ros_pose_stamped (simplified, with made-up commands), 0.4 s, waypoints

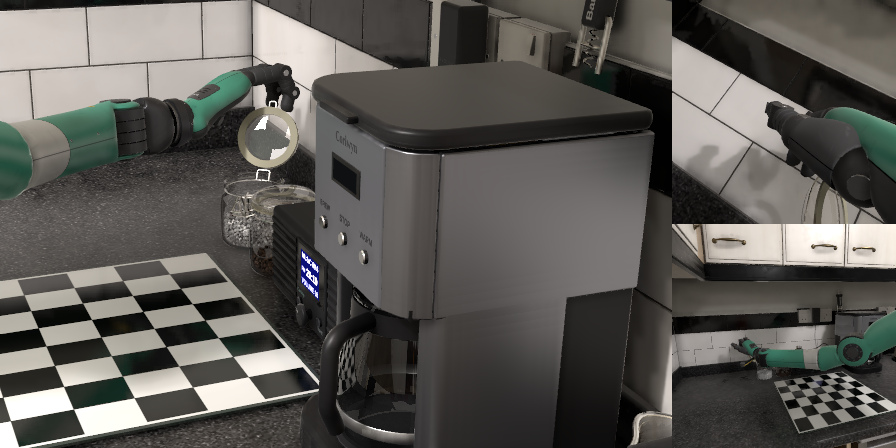R 792 611 127, 74 22 -63, 60 18 78, 0, tips 83 118 98, 33 101 129, 7 105 137. Camera 271 -915 569, 36 87 -34, 93 -38 2
pose: {position: {x: 0.7921, y: 0.6111, z: 0.1272}, orientation: {x: 0.537, y: 0.725, z: 0.345, w: 0.258}}
gripper: {position: 0.0000}
thumb: {thumb_x: 0.0833, thumb_y: 0.1178, thumb_z: 0.0984}
index: {index_x: 0.0331, index_y: 0.1007, index_z: 0.1294}
middle: {middle_x: 0.0072, middle_y: 0.1050, middle_z: 0.1371}

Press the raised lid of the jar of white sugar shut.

pose: {position: {x: 0.7714, y: 0.5824, z: 0.1162}, orientation: {x: 0.540, y: 0.723, z: 0.346, w: 0.257}}
thumb: {thumb_x: 0.0835, thumb_y: 0.1177, thumb_z: 0.0985}
index: {index_x: 0.0330, index_y: 0.1005, index_z: 0.1294}
middle: {middle_x: 0.0072, middle_y: 0.1049, middle_z: 0.1370}
